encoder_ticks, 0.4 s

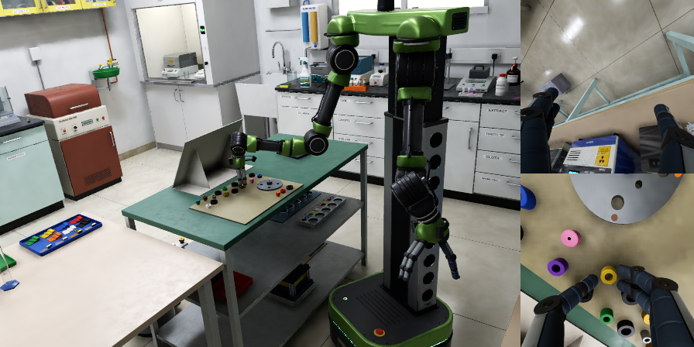R joints 21 14 88 -39 -92 -106, 508 -459 34, 0 0 -100, 18 98 0, 24, tips 0 -21 146, 12 20 147, -12 20 147. L joints 48 14 103 -37 -113 -69, 372 635 126, 25 28 -93, -95 23 -19, 126, tips 0 75 145, 12 -74 147, -12 -74 147. Torso joints 657. Base. Camera 1110 1389 848, -33 -87 -37, -92 39 -9
2286,2206,3050,1600,999,846,24,0,-21,146,12,20,147,-12,20,147,2595,2209,3220,1628,764,1259,126,0,75,145,12,-74,147,-12,-74,147,657,0,0,2048

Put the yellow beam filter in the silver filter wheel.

2286,2204,3037,1600,1012,856,14,0,-15,145,12,15,147,-12,16,147,2596,2209,3220,1628,764,1259,126,0,75,145,12,-74,147,-12,-74,147,657,0,0,2048
